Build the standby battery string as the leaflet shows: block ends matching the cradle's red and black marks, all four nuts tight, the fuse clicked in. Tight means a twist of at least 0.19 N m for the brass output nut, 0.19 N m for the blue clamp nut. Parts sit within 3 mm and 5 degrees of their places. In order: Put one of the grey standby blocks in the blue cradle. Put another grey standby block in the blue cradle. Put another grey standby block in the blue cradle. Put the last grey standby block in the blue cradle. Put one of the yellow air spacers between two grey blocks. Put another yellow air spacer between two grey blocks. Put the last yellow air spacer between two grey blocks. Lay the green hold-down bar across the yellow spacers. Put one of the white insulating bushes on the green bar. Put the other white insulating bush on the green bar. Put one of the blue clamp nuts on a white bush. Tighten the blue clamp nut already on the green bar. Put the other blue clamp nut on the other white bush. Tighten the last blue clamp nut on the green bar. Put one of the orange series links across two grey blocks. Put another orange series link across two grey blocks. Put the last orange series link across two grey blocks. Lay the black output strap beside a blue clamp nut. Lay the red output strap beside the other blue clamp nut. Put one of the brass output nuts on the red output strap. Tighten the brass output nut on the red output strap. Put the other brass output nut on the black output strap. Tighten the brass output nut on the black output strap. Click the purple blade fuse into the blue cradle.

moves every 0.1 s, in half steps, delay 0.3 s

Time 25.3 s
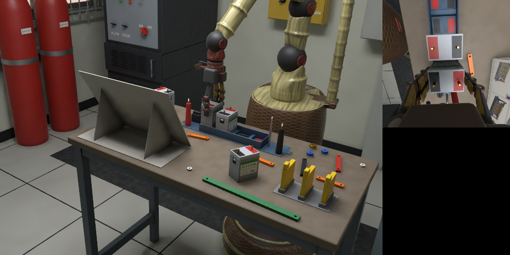C525 R525659627499600499444499417078e594516672

R502502501
R502502501
R502504501
R502504501
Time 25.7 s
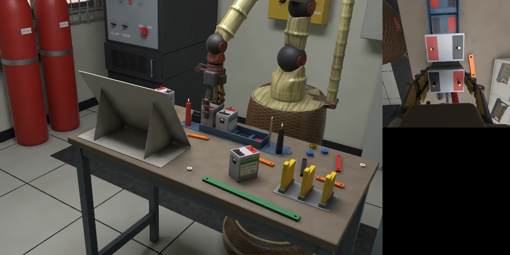C525 R525661627499600499444499417078e592517671

R502504501
R503500503
R503500503
hold
